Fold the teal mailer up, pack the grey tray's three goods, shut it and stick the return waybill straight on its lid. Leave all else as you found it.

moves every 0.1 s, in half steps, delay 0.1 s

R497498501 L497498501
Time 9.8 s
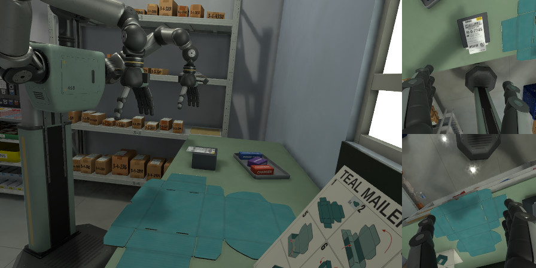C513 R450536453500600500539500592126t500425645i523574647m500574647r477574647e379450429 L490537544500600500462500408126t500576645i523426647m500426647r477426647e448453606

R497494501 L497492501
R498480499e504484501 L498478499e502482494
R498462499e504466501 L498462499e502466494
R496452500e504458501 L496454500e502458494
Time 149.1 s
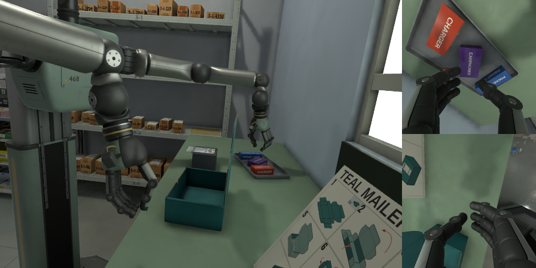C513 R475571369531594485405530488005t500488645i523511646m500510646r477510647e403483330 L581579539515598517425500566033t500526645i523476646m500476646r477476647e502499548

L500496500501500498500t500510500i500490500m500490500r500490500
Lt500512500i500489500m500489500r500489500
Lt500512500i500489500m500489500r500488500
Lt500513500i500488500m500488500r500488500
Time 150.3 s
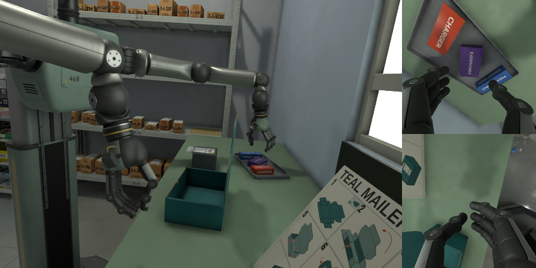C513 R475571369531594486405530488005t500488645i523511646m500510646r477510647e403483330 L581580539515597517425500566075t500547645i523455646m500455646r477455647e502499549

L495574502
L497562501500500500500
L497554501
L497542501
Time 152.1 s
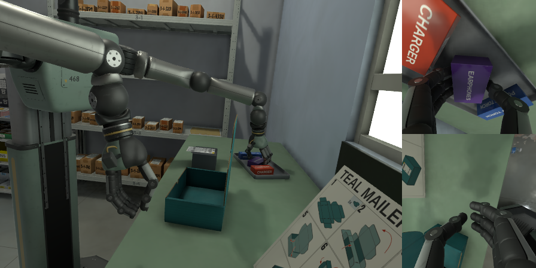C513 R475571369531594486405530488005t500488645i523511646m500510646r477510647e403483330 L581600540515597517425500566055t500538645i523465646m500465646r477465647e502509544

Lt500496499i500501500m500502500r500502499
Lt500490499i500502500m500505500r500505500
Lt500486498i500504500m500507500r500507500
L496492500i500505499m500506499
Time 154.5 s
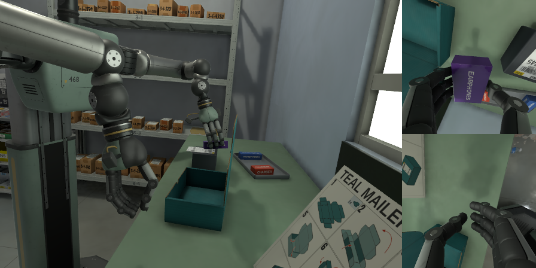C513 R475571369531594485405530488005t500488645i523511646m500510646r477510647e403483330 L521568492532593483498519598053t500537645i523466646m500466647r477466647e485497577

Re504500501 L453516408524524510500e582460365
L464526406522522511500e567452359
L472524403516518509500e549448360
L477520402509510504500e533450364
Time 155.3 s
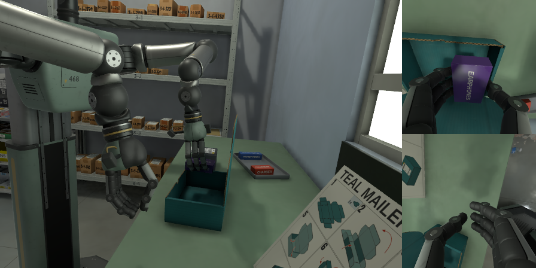C513 R475571369531594486405530488005t500488645i523511646m500510646r477510647e403483330 L509576450522597496518500598053t500537645i523466646m500466647r477466647e506477521

hold
hold
hold
hold
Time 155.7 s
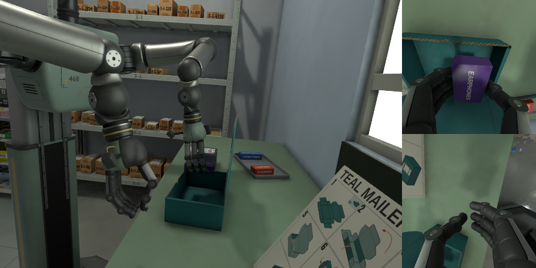C513 R475571369531594486405530488005t500488645i523511646m500510646r477510647e403483330 L509576450522597496518500598053t500537645i523466646m500466647r477466647e506475517

hold
L499498502
hold
hold
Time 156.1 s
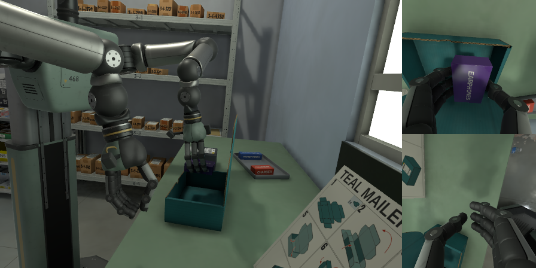C513 R475571369531594486405530488005t500488645i523511646m500510646r477510647e403483330 L509576450522597496518500598053t500537645i523466646m500466647r477466647e506476518

L499498502
L499498502
L499514502
L499548502
L500570500
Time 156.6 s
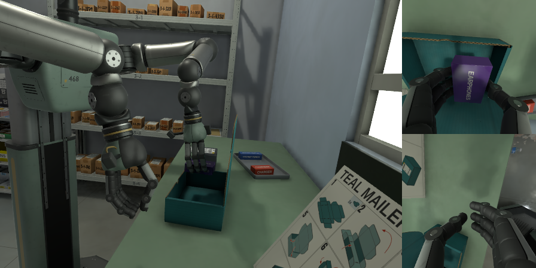C513 R475571369531594486405530488005t500488645i523511646m500510646r477510647e403483330 L509577450522597496518500598053t500537645i523466646m500466647r477466647e506476518

L499572502
L499560502e503534488
L497552501
L497540501
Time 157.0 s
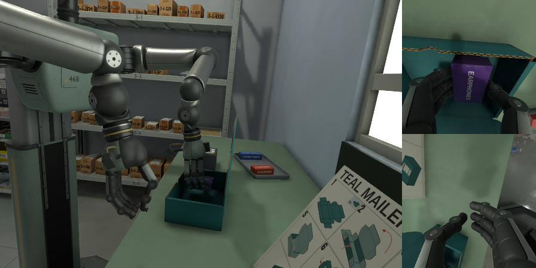C513 R476571369531594486405530488005t500488645i523511646m500510646r477510647e403483330 L509593450522598496518500598053t500537645i523466646m500466647r477466647e507486515

L497530501
L499520502
L499508502
hold
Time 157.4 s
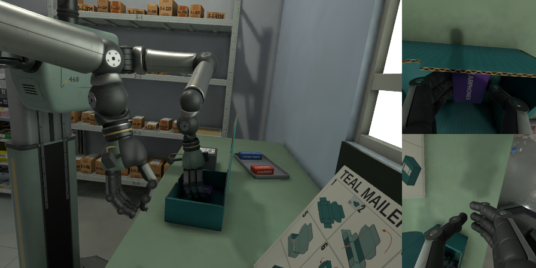C513 R475571369531594486405530488005t500488645i523511646m500510646r477510647e403483330 L509600450522597496518500598053t500537645i523466646m500466647r477466647e507490513

hold
Lt500493499i500503500m500504499r500504499
Lt500499500i500501500m500501500r500501500
Lt500501500i500499500m500499500r500499500
hold
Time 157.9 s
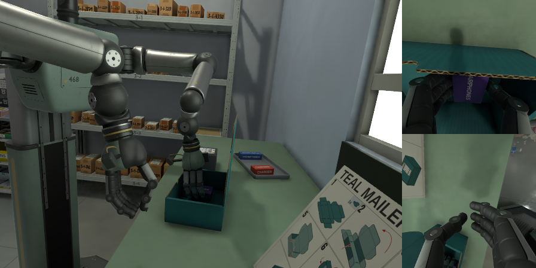C513 R475571369531594486405530488005t500488645i523511646m500510646r477510647e403483330 L509600450522597496518500598055t500538645i523465647m500465647r477466647e507491513

Lt500501500i500499500m500499500r500499500
Li500499500m500499500r500499500
Lt500503500i500497500m500497500r500497500
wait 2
Lt500500499m500498500r500498500
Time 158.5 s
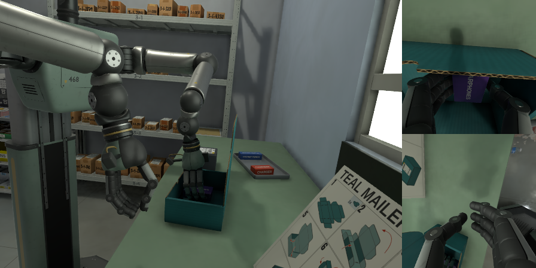C513 R475571369531594486405530488005t500488645i523511646m500510646r477510647e403483330 L509600450522597496518500598061t500541645i523462647m500462647r477462647e507491513

L497488501t500499500i500499500
L497466501r500499500
L499440504
L500416506e497448514
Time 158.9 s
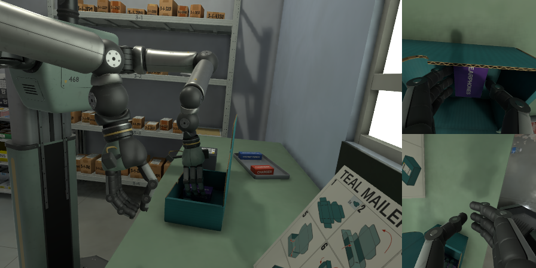C513 R475571369531594486405530488005t500488645i523511646m500510646r477510647e403483330 L509595450522597496518500598062t500541645i523462647m500461647r477461647e507489514

L502412522e494442530
L505426552
L510446577
L516460590
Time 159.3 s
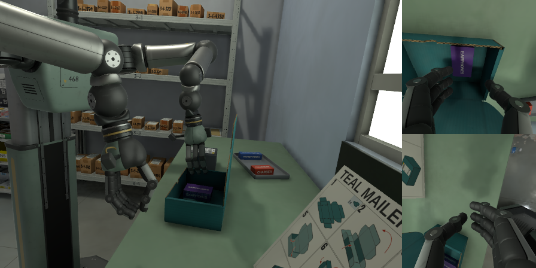C513 R475571369531594486405530488005t500488645i523511646m500510646r477510647e403483330 L510578457522597496518500598062t500540645i523461647m500461647r477461647e506478523

L522476597501498498500
L531490596502494494500e477496590
L539498591502492494500
L548502584503490493500
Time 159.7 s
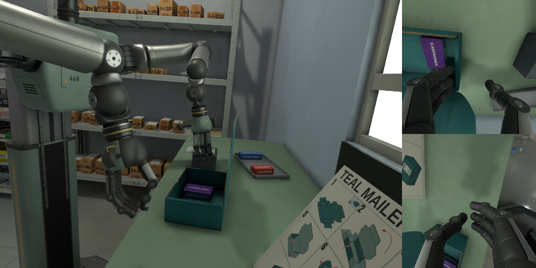C513 R475571369531594486405530488005t500488645i523511646m500510646r477510647e403483330 L516574478524597497515500599062t500540645i523461647m500461647r477461647e502475545

L556508581503488493500
L564512571500486494500
L572514561500484496500e485514533
L583514550500482496500e496510511
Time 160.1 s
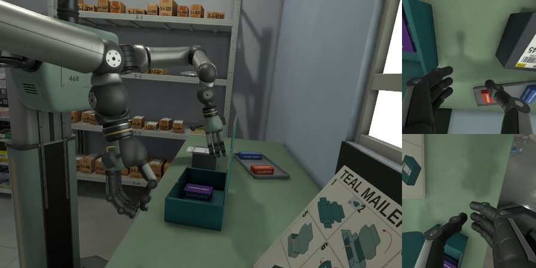C513 R475571369531594486405530488005t500488645i523511646m500510646r477510647e403483330 L529576495529596500505498600062t500540645i523461647m500461647r477461647e496479560

L588512537499482497500e505508493
L592512534500482500500e512508481
L594508529499482502500e515506474
L593504526497482503500e519502464
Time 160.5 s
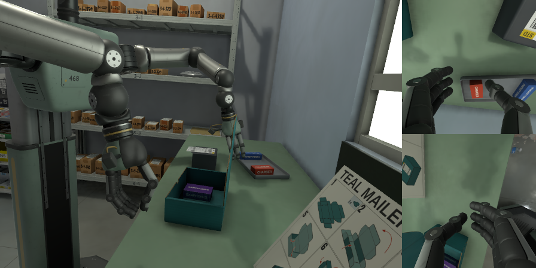C513 R475571369531594486405530488005t500488645i523511646m500510646r477510647e403483330 L549579504529596504492498600062t500540645i523461647m500461647r477461647e496481561

L594500529499484504500e521506459
L595496532499486504500e524510451
L592494534498486506500e526510441
L591492536498486506500e525508432
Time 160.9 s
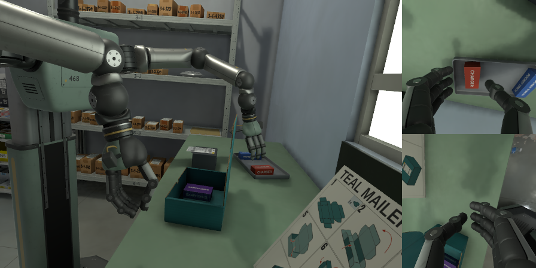C513 R475571369531594485405530488005t500488645i523511646m500510646r477510647e403482330 L571580511524597505480500598062t500540645i523461647m500461647r477461647e500482553

L572492531499488502500e520510439
L536492517500494500500e511512466
Le504508489
hold
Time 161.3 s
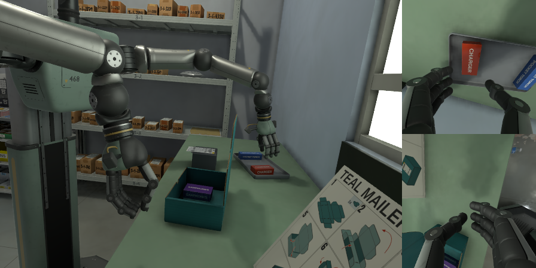C513 R476571369531594486405530488005t500488645i523511646m500510646r477510647e403483330 L583579516521598506474500597062t500540645i523461647m500461647r477461647e504484542

hold
hold
hold
L496498499
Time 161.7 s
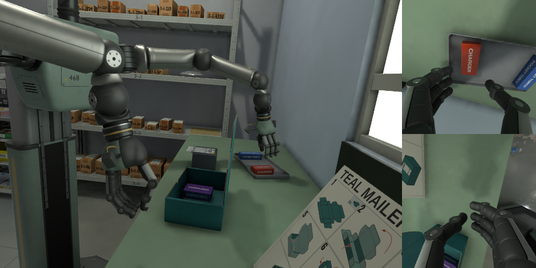C513 R475571369531594486405530488005t500488645i523511646m500510646r477510647e403482330 L583579516522597506474500596062t500540645i523461647m500461647r477461647e504484542

hold
hold
hold
L500534500t500502500i500498500m500498500r500498500
L504568501
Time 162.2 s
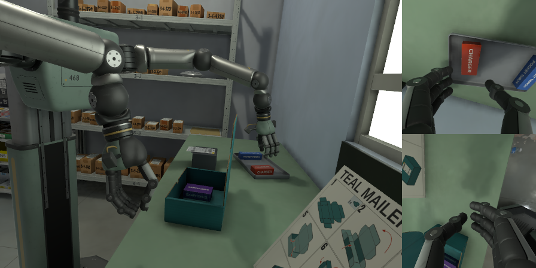C513 R475571369531594486405530488005t500488645i523511646m500510646r477510647e403482330 L583579516522597506474500596062t500540645i523461647m500461647r477461647e504484542

L504574501m500499500
L504562500
L501552503
L499542502
